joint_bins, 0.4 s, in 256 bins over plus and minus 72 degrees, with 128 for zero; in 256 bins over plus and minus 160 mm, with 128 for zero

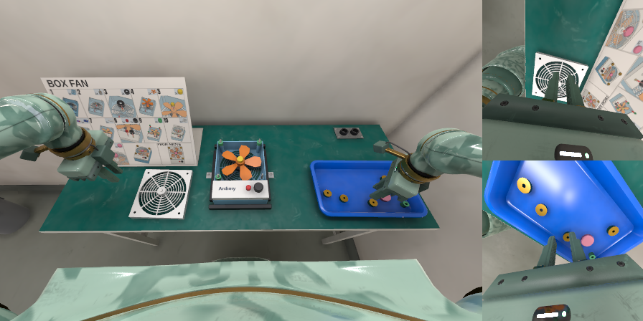R joints 82 88 -100 124 97 -81 11, 336 -408 82, 0 1 -100, 78 -63 -1, 26. L joints 53 74 -53 126 112 -110 -8, 377 340 141, -1 -1 -100, 100 -1 -1, 16. Torso joints 292. Base. Camera 153 -2 563, 53 -1 -85, -2 -100 0

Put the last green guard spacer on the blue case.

122 140 129 104 136 141 68 60 128 128 128 128 128 128 128 36 128 128 128 128
